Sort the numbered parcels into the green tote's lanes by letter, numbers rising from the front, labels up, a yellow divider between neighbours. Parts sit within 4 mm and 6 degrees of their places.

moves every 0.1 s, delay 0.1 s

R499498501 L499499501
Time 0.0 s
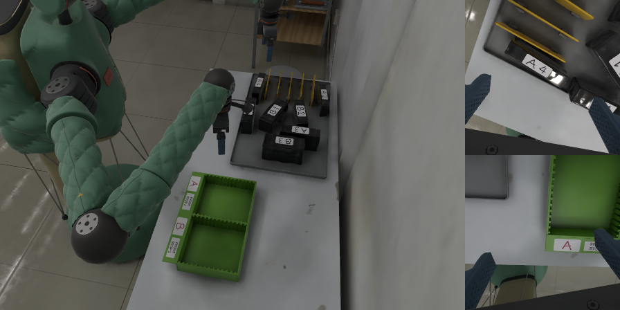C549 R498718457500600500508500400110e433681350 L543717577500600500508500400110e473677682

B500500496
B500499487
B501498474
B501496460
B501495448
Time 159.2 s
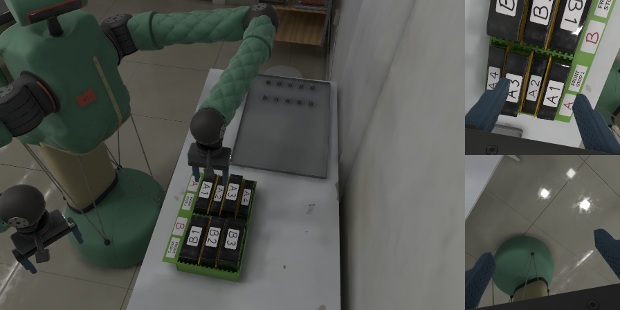C549 R398718357500600501424500435110e276691346 L491717416500600499402501520070e531659537

L496494509
L498497504
hold
hold
hold
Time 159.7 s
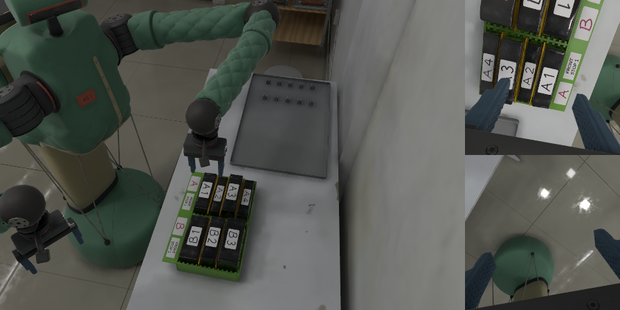C549 R398718357500600501424500435110e276691346 L489715420500600500402500520070e531658540

hold
hold
hold
hold
hold
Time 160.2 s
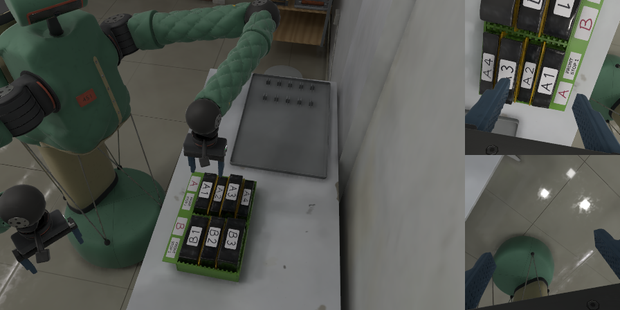C549 R398718357500600501424500435110e276691346 L489715421500600500402500520070e531658540

done
